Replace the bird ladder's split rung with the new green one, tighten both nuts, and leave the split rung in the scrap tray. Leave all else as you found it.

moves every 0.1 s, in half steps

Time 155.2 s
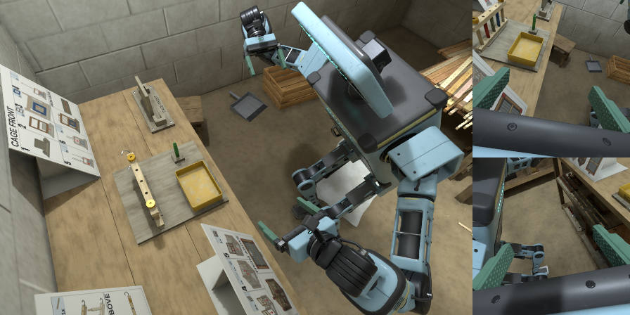C554 R531662464529545416405503468110e542698549 L528664328452545575584498555110e609693290

hold
R500496500 L500496500
R500486500e502486502 L500486500e502484500
R502474500e502472502 L502472502e506468499
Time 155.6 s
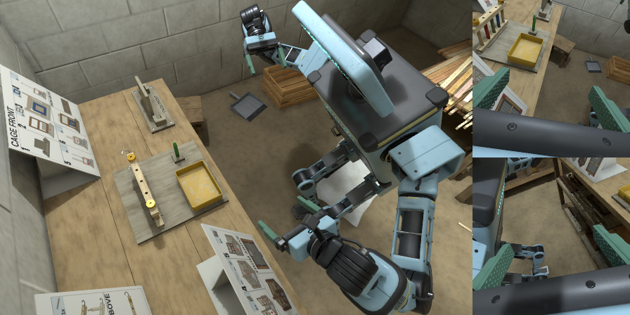C554 R531660464529545416405503468110e542696549 L528661328452545575584498555110e609692290

R502462502e503460504 L502458502e506458499
R500452502e501450504 L502450500e498454500
R500450500500500502500e501450504 L500452500e498454502
R500454500e502452502 L500456500498500502500e502454502
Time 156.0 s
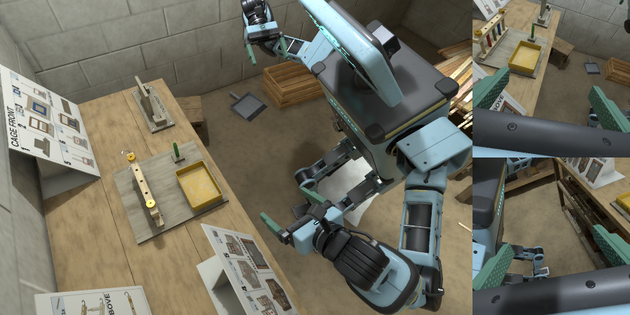C554 R531650464529546416405502468110e543686550 L528651328452545575584498555110e609682290

R500458500e504458501 L500458500e504454501
R500460500e504460501 L500458500500500500500e502454502
R500458500e502460500 L500458500e502456502
R500456500e502458500 L500456500e503456504
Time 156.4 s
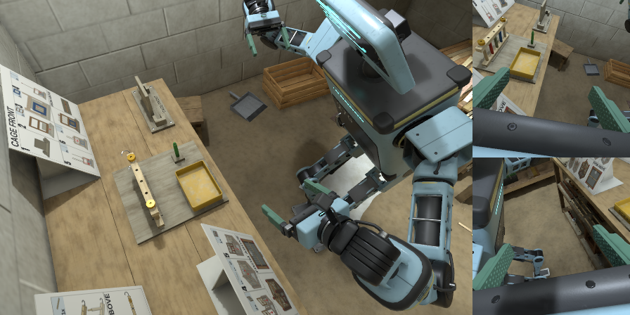C554 R531640464529546416405502468110e543677550 L528641328452545575584499555110e609672291

R500454500498500500500e504454501 L500454500e503452504
R500454500e504454501 L500454500e503452504
R500458500e504456499 L500458500e505454503
R500460500e504458499 L500460500e507454503
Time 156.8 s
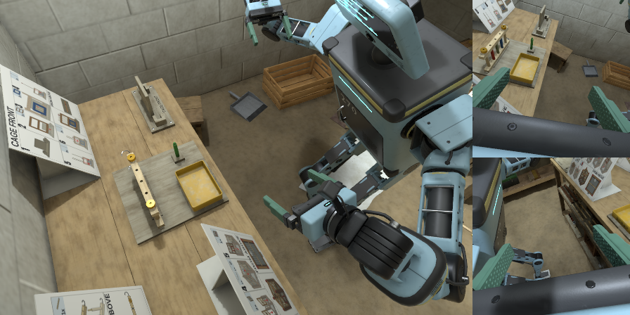C554 R532631464529545416405501468110e544667550 L529632328452545575584499555110e610662292

R500460500e504458499 L500460500e507454505
R500462500e506458499 L500462498e507454505
R498472498e508466498 L498474498e509460506
R498484498502500498500e510476498 L496488499e511470506
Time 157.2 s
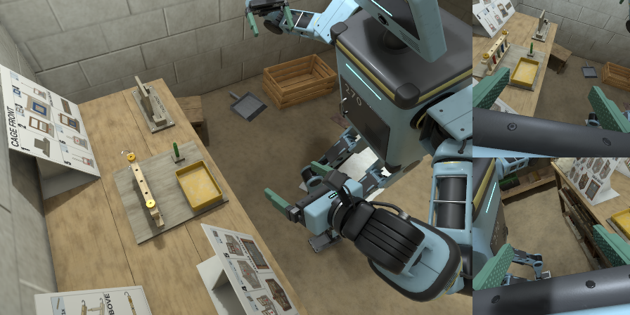C554 R531623464529545416405502468110e545658550 L528625328452545575584499555110e611652293

R498496498 L496500499502500498500
L498504500
R500502500
hold
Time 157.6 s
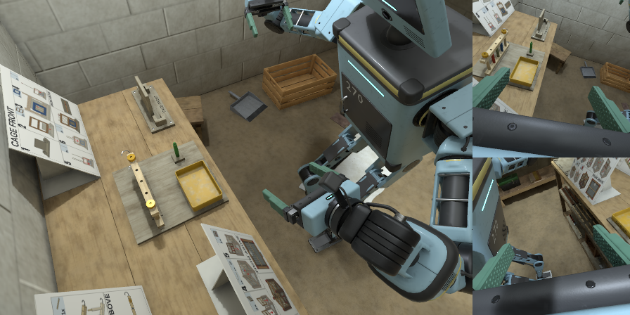C554 R531624464529545416405503468110e546657550 L528626328452545575584498554110e612651293

hold
B501499500
R500498500 B506496502
B516491505
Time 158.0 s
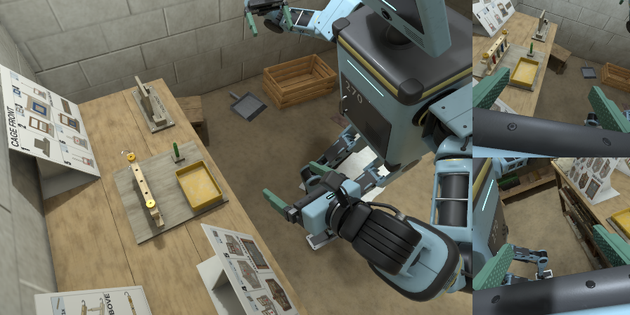C554 R530623464530545416405502468110e545657550 L527625328452545575584498555110e611650293

B527484509
B536478512
B545474515
B550471517
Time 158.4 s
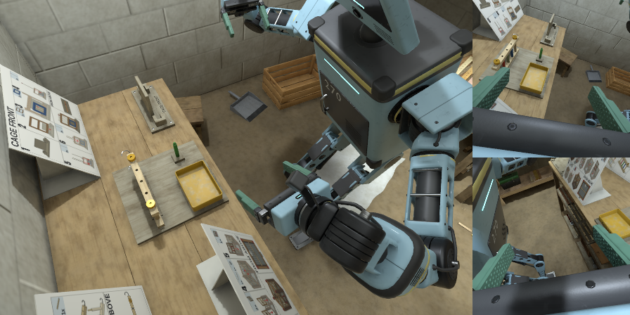C554 R509624463533545417407502464110e524657550 L512625327449545573581498558110e600650296

B554468518
L498500498 B555467518
B556468518
B553470518
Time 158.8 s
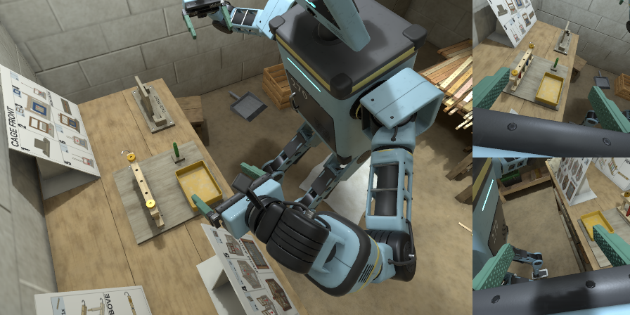C554 R480624461537545419409503459110e490657548 L490625325445545570578498562110e580650298

B548472516
B540476514
B532481511
B523486508
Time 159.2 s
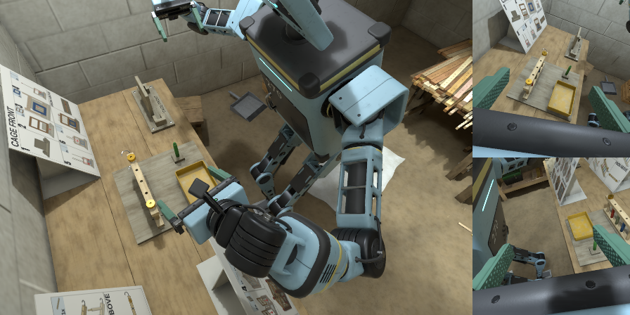C554 R459624458541545421410503456110e465657545 L475625323442545568576498565110e565650300

B512492504
hold
hold
hold
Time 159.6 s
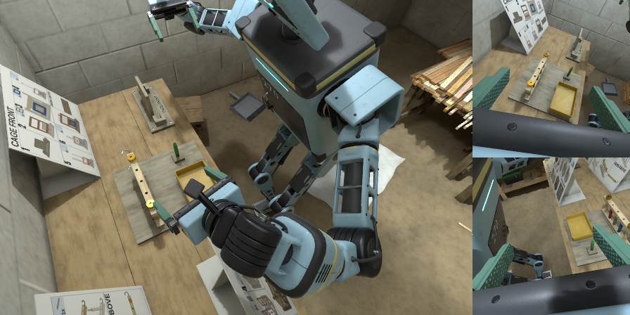C554 R458623458541545421411502455110e460657545 L474625322442545568575498566110e562650300

hold
hold
hold
hold
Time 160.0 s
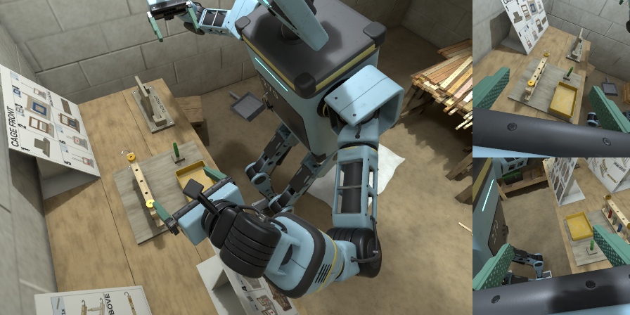C554 R458624458541545421411503455110e460657545 L474625322442545568575498566110e562650300

hold
hold
hold
R487486488503506485460 L488498511489504504460
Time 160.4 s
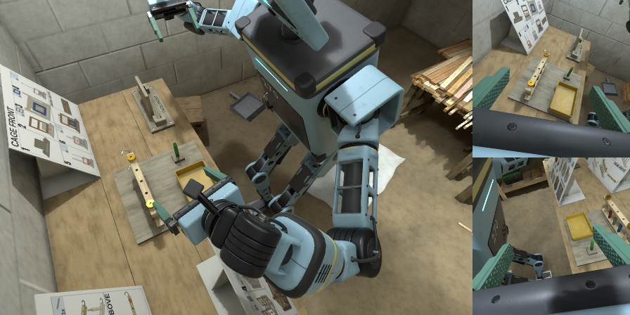C554 R458623458541545421410504456107e460657545 L474625322442545568575499566110e562650300

R476472472506514470460 L478498523475508507460
R467460458510518461460e466466476 L471498528467512509460
R467452448515520454500e451472453 L471500528465514509467
R468448433520522447500e440476429 L467502529464516512500
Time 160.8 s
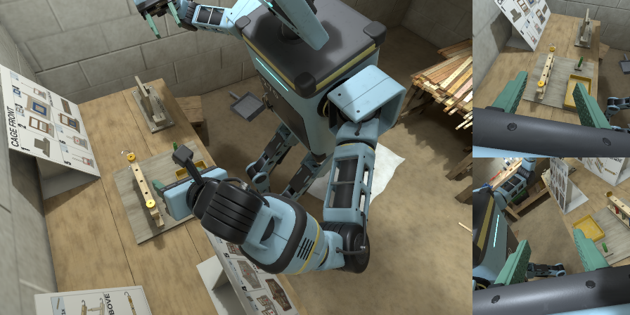C554 R451614448544540419412536470060e453650540 L467625329445557561581519556060e555646301

R471446420527522443500e438470417 L464504534457520511500
R479446408535524442500e438452409 L461506537451524512500
R483454399543528440500 L460512535451526510500
R490468392551534440500 L462518532452530506500
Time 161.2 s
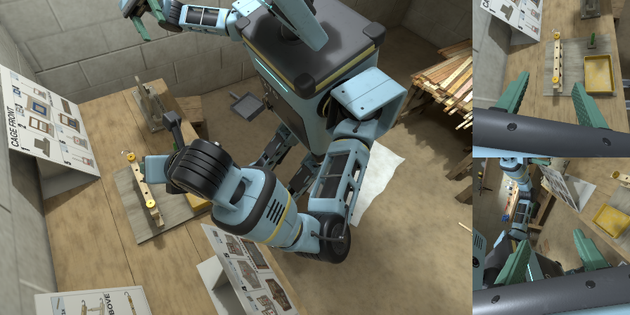C554 R446604427546543422434575502060e440641520 L459627336450572548587541529060e544641304

R493482389556536443500 L465520530454534504500
R492502393557540449500 L466526525456536503500
R489520400558544453500 L468530523457536501500
R487536407558550457500 L470534523457538499500
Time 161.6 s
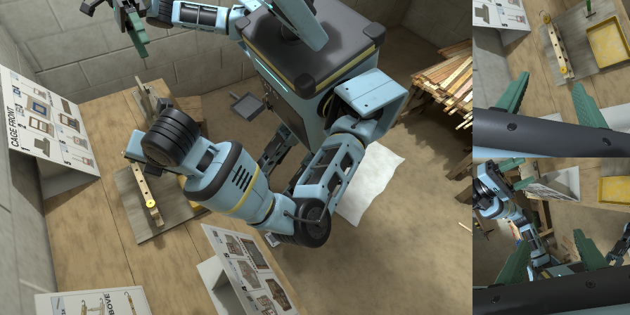C554 R445605405543558431473581552060e435627501 L452633342461586534589545490060e533635310

R482554412559552461500 L472538520458542496500e468464523
R477570421558556465500 L475544515464542493500e470466523
R473582430557558468500 L476548513465544491500e470468525
R468594443555562472500 L478554511467546488500e471474527
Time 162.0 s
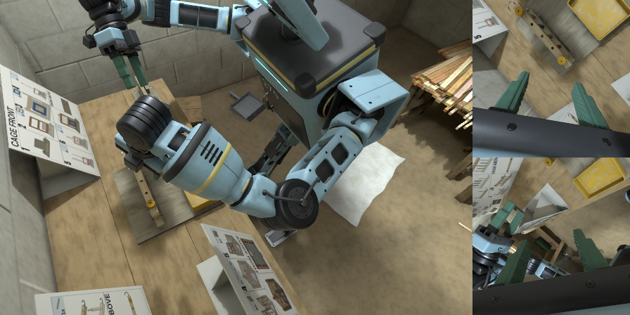C554 R440621389534576445520552583060e435619486 L446643345476595519581531450060e526628315

R464602454554564476500 L477554509469546488500
R462606465553566481500 L479560506472546485500
R458612474552568485500 L483564506476548481500e465488538
R454614485549568492500 L484566501478550482500e472490532
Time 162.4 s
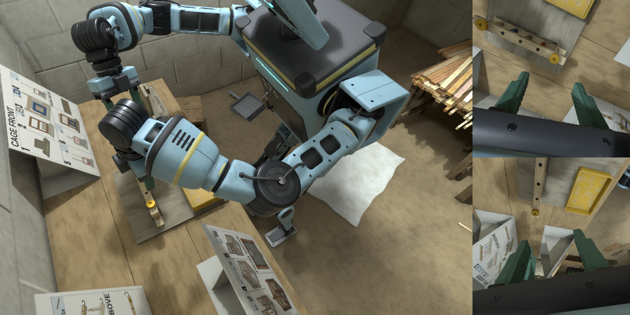C554 R431644382522591464565514575060e437618474 L442656346492600506560510420060e518625323

R454614497546568496500 L484568499483552489500
R451614508547572500500e510510461 L485572499490552492500
R446608517544574507500e512504459 L485564497492550493500
R450594525539566510500e511510465 L489558496495542497500
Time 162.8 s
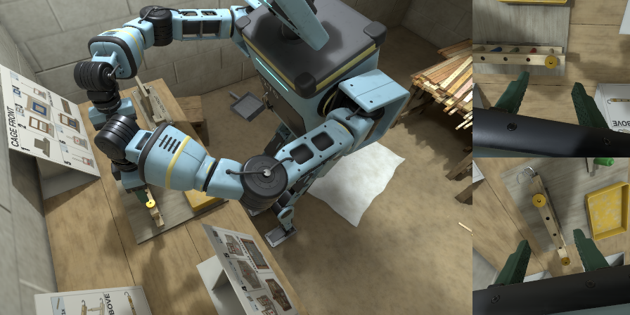C554 R420668384507599489594497533060e439620465 L439670346500600500526500404060e513628328

R458574525529552512500e506516472 L491550498498536498500
R471546518519534510500 L494536499500526500500
R488518509509516506500
L500500500
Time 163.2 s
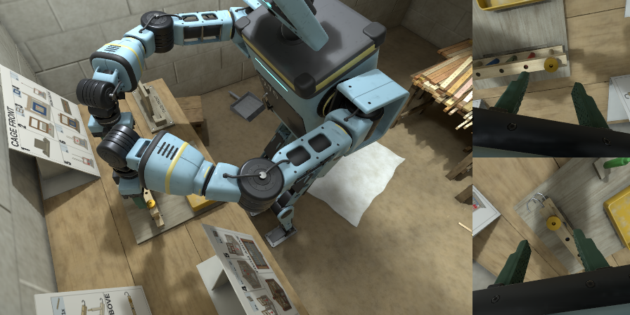C554 R415677388500600500599500511060e440622461 L438677346500600500511500401060e512632329

hold
hold
R500516502498500500486 L502516500500500500486
R503530504 L504532501
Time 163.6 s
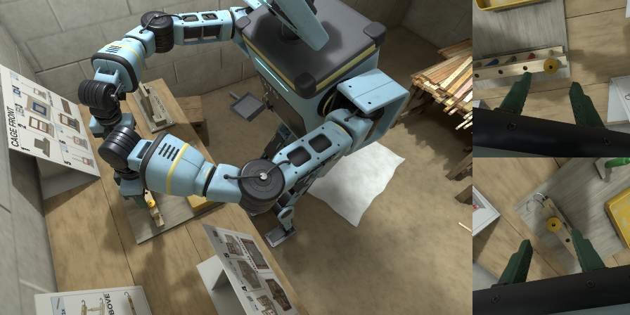C554 R415679388500600500599500511048e440623461 L439679346500600500512500401047e513632328

R505544505 L505546503
R505548503 L505548503
R503546504 L504546501
R503538504 L502538502
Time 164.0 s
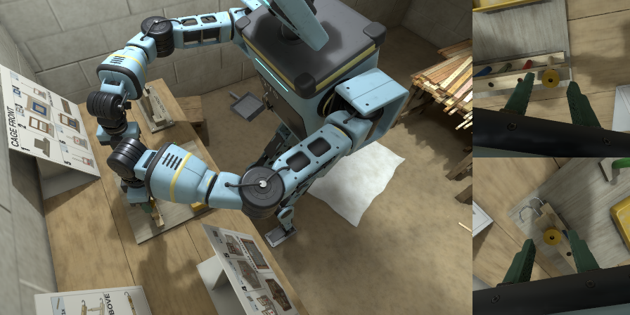C554 R416688389500600500599500511046e439628463 L439689346500600500512500401046e514638327

R500528502 L500530502
R500520500500500500460 L500520500500500500460
R500510500502500500460 L500510500500500500460
R500504500500500500462 L500504500500500500462
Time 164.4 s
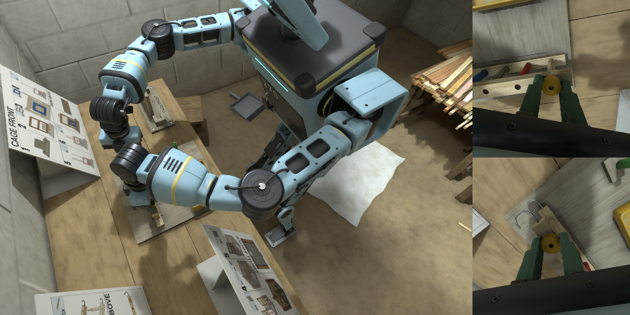C554 R416692389500600500599500511023e439630462 L439692346500600500512500401024e514640327

hold
R500500500500492500500 L500500500500492500500
R500500500500452500500 L500500500502454500500
R500500500500410500500 L500500500502412500500
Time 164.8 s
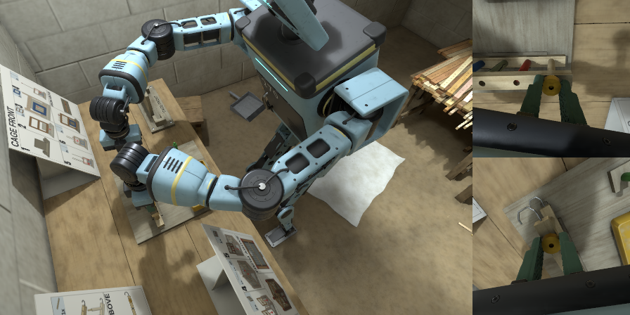C554 R416692389500600500594500535023e439630463 L439692346500600500535500406023e514640328

R500500500500392500500 L500500500502390500500
R500500500500388500500 L500500500502388502500
R500500500500386500500 L500500500502386502500
R500500500500386500500 L500500500502386502500
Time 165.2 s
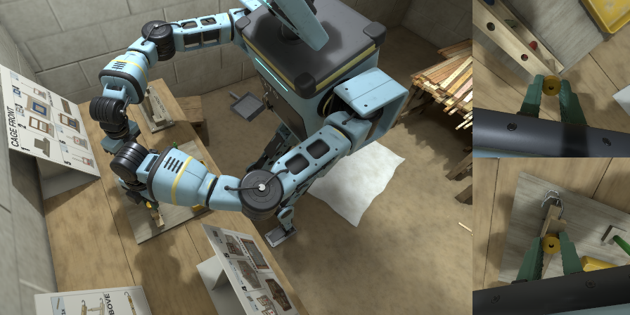C554 R416692389500600500537500593023e439631463 L440692346500600499593499463023e514641328

R500500500500388500500 L500500500502388502500
R500500500500386500500 L500500500502386502500
R500500502500386500500 L500500500502386502500
R500500502500386500500 L500500500502386502500
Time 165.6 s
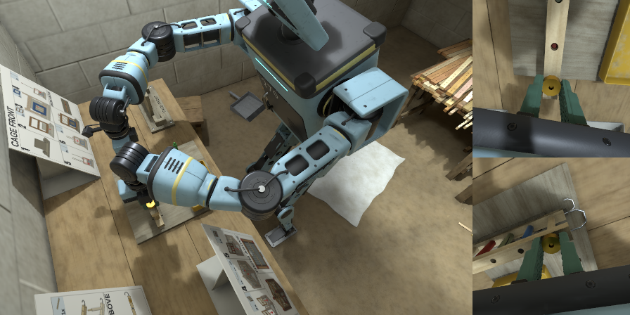C554 R416692389500600500455500589023e439632462 L440692346501600499589500545023e514642328

R500500500500386500500 L500500500502386502500
R498500500500388500500 L500500498502386502500
R498500500498386500500e500494502 L500498498502386502500e502516502
R498500502498386500500 L500498498502388502500
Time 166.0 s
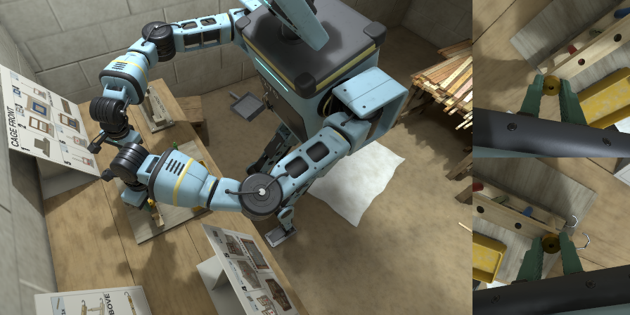C554 R416692389500600500403500525023e439631462 L440692346500600500526500597023e514645329

R498500502500386500500 L500500498500386502500
R498500502500386500500 L500500500502386500500
R498500502500386500500 L500500500502386500500
R498500502498388500500 L500498500502386500500
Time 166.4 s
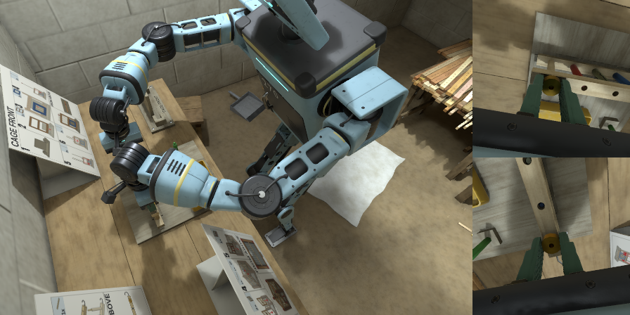C554 R416692389500600500417500444023e439632462 L439692346500600500445500583023e514647330

R498500502498388500500 L500498498502386500500
R498500500500386500500 L500498498502386502500
R498500500500388500500 L500498498502386502500
R498500502500388500500 L500498498502388502500
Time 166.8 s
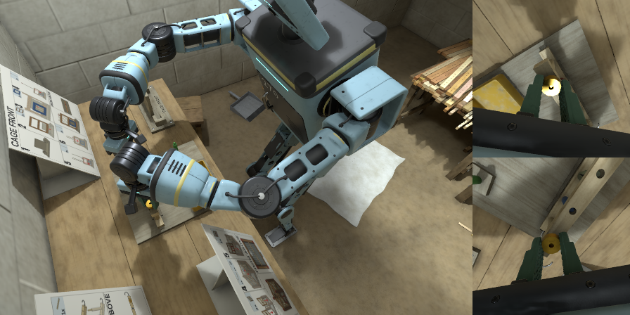C554 R416692389500600500486500401023e439632462 L439692346500600500401500513023e514649331

R498500502500386500500 L500498500502386502500
R498500502500386500500 L500498500502386502500
R498500500500386500500 L500498500502386502500
R498500500498394500500 L500498498502394502500
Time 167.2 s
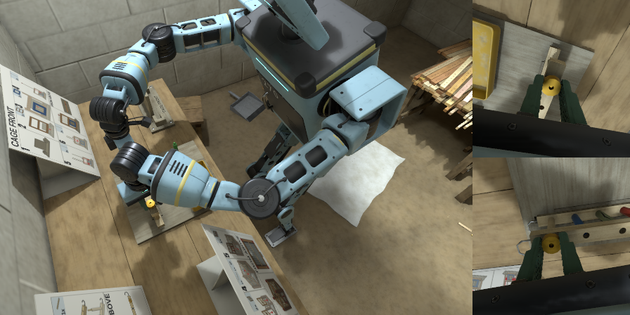C554 R416692389500600500565500424023e439633462 L440692346500600500424500435023e513651332

R498500500498434500500 L500498498502434502500
R498500500500476500500 L500500500500476500500
L500500500500496500500
hold
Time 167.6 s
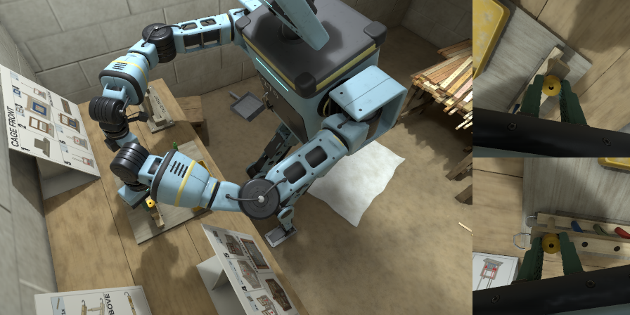C554 R416692389501600500579500438023e439633462 L439692346500600500438500421023e513652332

R500500500500502502523 L500500498500502500523
R500500500500506502500 L500500498500506500500
R500498500498516500500 L500498500500516500500
R500498500498554500500 L500500502498554500500
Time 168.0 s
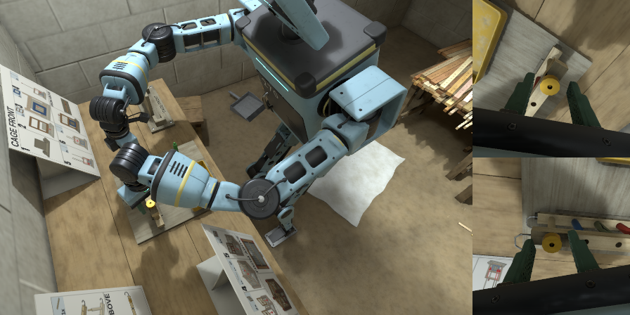C554 R416692389500600500572500430046e439633463 L439692346500600500430500428046e513652332

R500500500500592500500 L500500502498592500500
R500500500500610500500e500492498 L500500500498610500500
R500500500500614498500 L500500498500614500500
R500500500500614500500 L500500500500614500500
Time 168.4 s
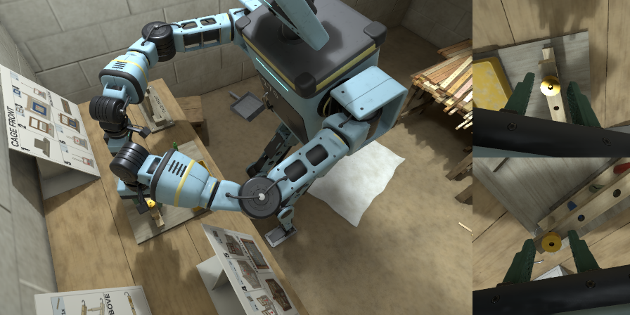C554 R416692389500600500498500400046e439632463 L440692346500600500400500501046e514649331

R500500500500614500500 L500500502498614500500
R500500500500614500500 L500500502498614500500
R500498500500614500500 L500500500500614500500e501496496
R500500500500614500500 L500500500500614500500
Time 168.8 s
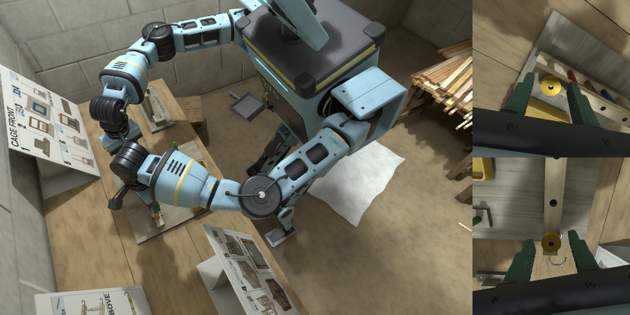C554 R416692389500600500424500435046e439632463 L440692346500600500435500576046e514647330

R500500500500614500500 L500500498498614500500
R500498500500614500500 L500498500498614502500
R500500500500612498500e502492500 L502500500500612500500
R502500500500614500500 L500500500500614500500
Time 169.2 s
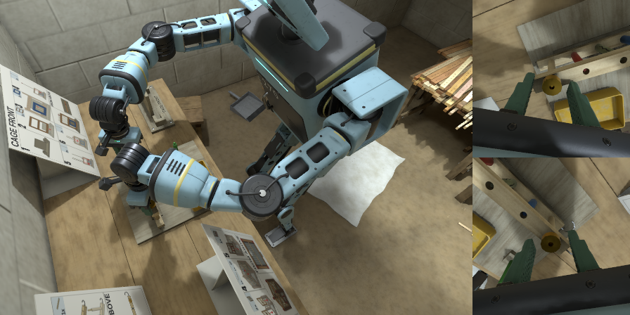C554 R416692389500600500401500515046e439631463 L440692346500600500514500599046e514645328

R500500500500614500500 L498500500498614500500
R500504500500614500500 L500502500498616500500
R498500500500614500500 L500498500498614500500
R500498500500614500500 L500500500500614500500
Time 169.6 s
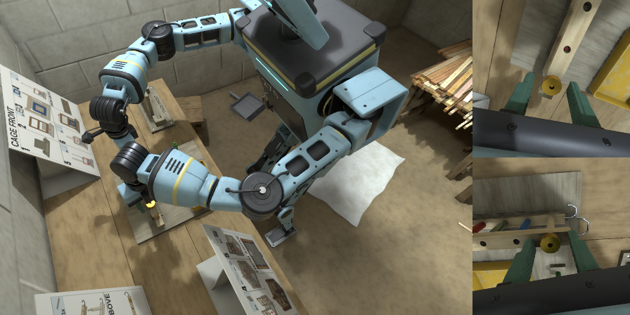C554 R416692389500600500446500584046e439631463 L439692346500600500584500554046e514643328

R500500500500614500500 L500502500500614500500
R500500500500614500500 L500500500498612500500
R500500500500614500500 L500498500498614500500
R500500500500614500500 L500498500498614500500
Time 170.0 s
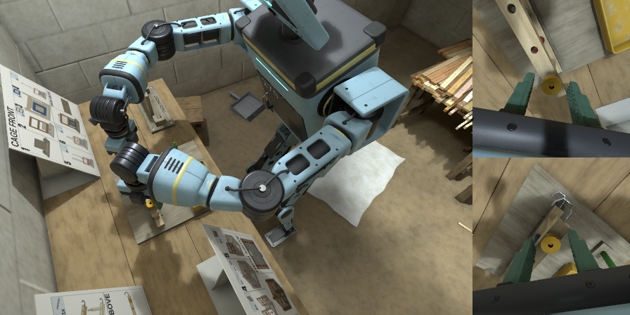C554 R416692389500600500527500596046e439631463 L439692346500600500596500473046e514641328

R500500500500614498500 L500500500500614500500
R500500500500616498500 L500502500500616498500
R500500500502614500500e501492496 L500500500498614500500
R500500500502610500460 L500500502498610500460
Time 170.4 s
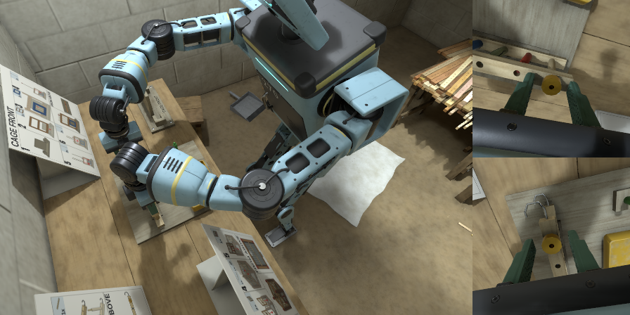C554 R416692389500600500590500543046e439630463 L439692346500600500543500410045e514640327

R502500500500584500460 L502500500500582500460
R500498500500548500460 L500500500500548500462
R498500500500520500471 L500500500500520500500
hold
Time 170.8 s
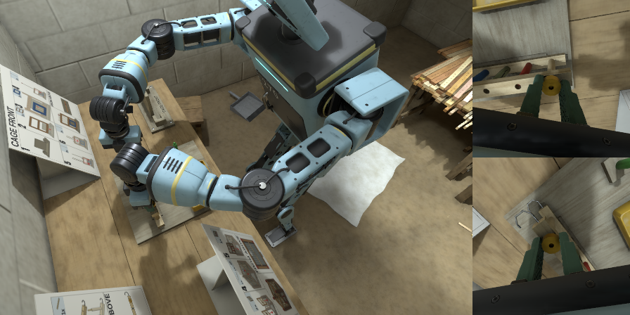C554 R416692389500600500599500511023e439630463 L440692346500600501512501401023e514639327

hold
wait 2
R500500500500452500500 L500500500500454500500
R500500500500406500500 L500500500500406500500
R500500500500388500500 L500500500500388500500
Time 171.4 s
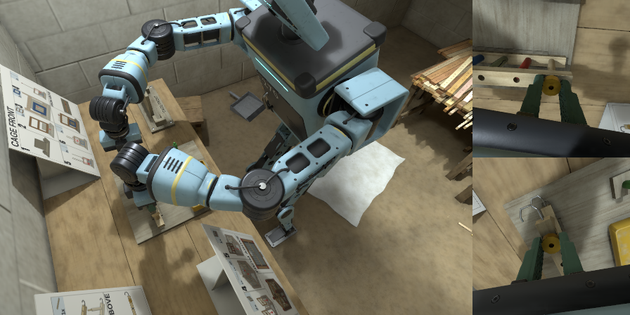C554 R416692389500600500590500544023e439630462 L440692346500600500544500410023e514640327

R500500500500386500500 L500500500500388500500
R500500500500388500500 L500500500502388500500
R500500500500386500500 L500500500502386500500e500514502
R500500500498386500500 L500500500502386500500
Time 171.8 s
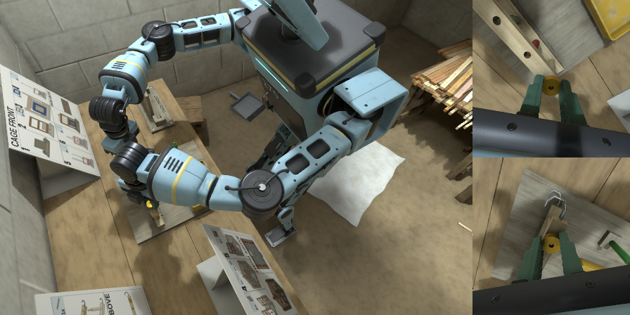C554 R416692389500600500527500596023e439631462 L440692346500600499596500473023e514641328

R500500500498386500500 L498500500502386502500
R500500500500388500500 L498500500502388502500
R500500500500388500500 L500500500502388502500
R500500500500388500500 L500500500502388502500
